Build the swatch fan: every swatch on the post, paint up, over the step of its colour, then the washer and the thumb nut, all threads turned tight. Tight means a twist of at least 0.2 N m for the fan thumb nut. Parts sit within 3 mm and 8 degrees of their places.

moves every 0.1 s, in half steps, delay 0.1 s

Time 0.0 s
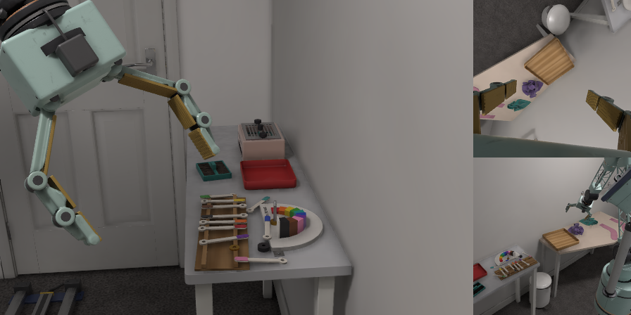C521 R474576397553583483571467562176e369405429

hold
B500504500
B500516500
B500531500
B500544500
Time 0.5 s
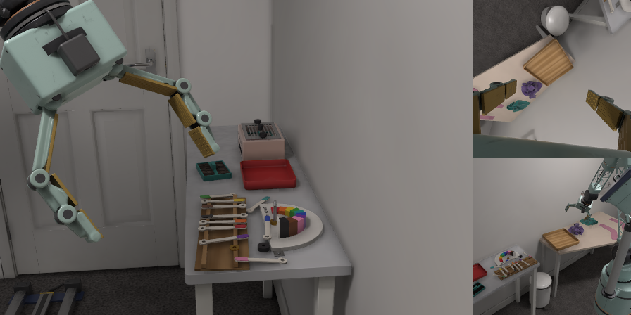C521 R474576401553583483571467562176e369405431

B500551500
B500552500
B500547500
B500538500
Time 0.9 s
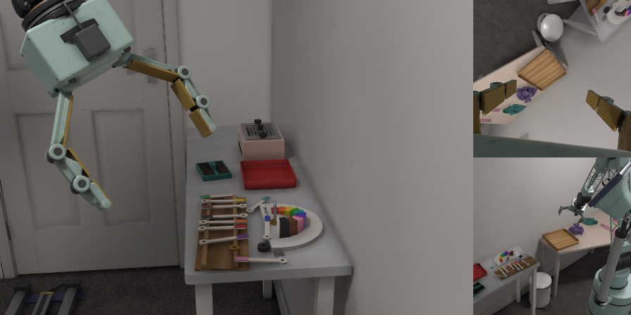C521 R472576423553583483571467563176e368405451

B500524500
B500509500
hold
hold
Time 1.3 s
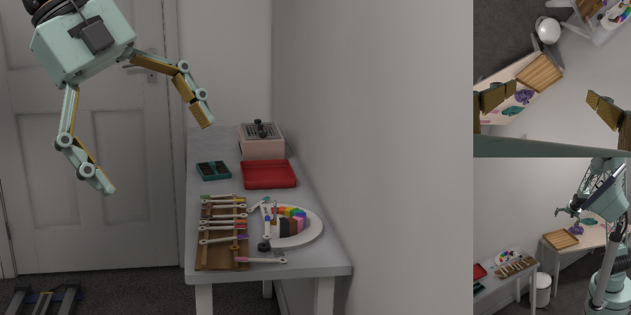C521 R471576432553583482571467562176e367405463

hold
hold
hold
R499500506
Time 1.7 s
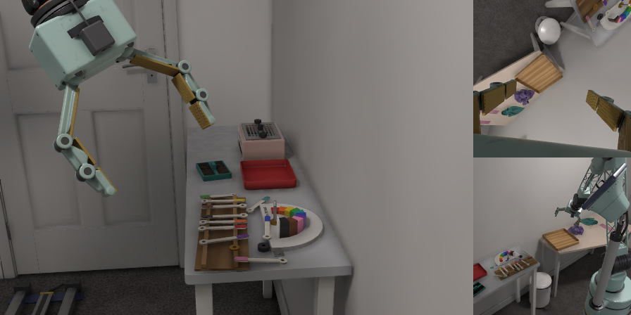C521 R471576431553583483571467562176e367405463

R499500513502502501500
R498500519506504502500
R498500525507508503500
R496498535512510503500
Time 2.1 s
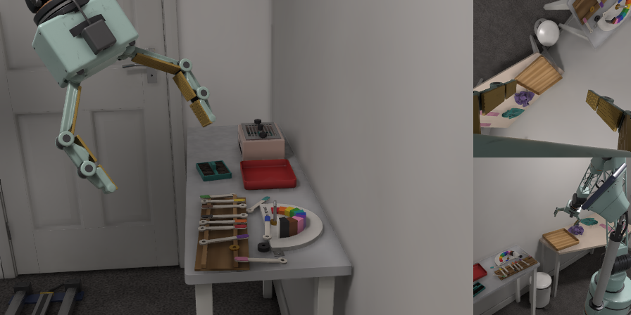C521 R471576434553583484572467561176e367405464

R494496543517512505460
R490494548521516507460
R491492555525520508460
R493490562528520510500
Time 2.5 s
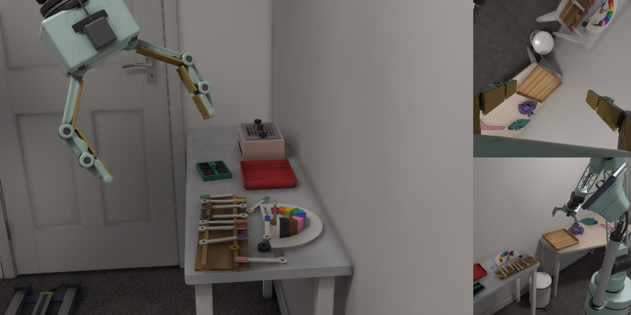C521 R469575443548587489580462546172e365404466

R494488560530520511460
R493484558533522510460
R491484557533522510460
R491486555532520512460
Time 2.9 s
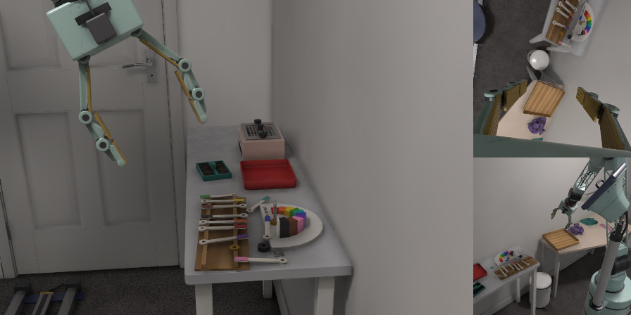C521 R467574454541591499588460526134e362403469

R492488553534520512460
R491488551534520512460
R491488551534520512460
R491492551533520514460
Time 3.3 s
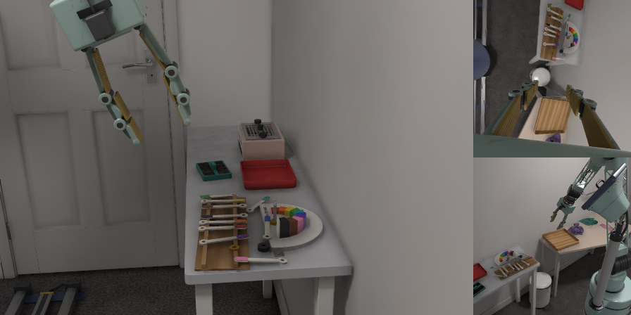C521 R465571467534593515594466499071e361402469

R490492548533518514460
R491490546533518514467
R491490546533518514500
R493492547530520515500
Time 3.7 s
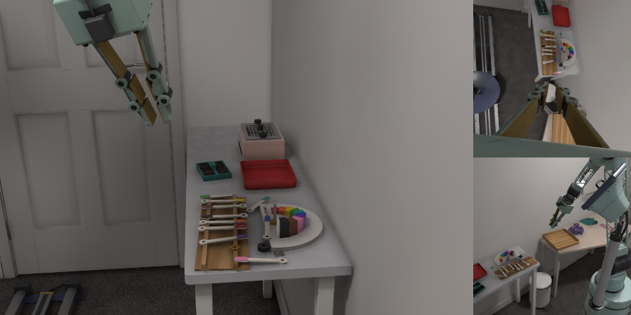C521 R463569478528591531595478478017e363403468

R497496547527520514500
R500504546520520513500
R500512546512522514500
R502524546503524512500
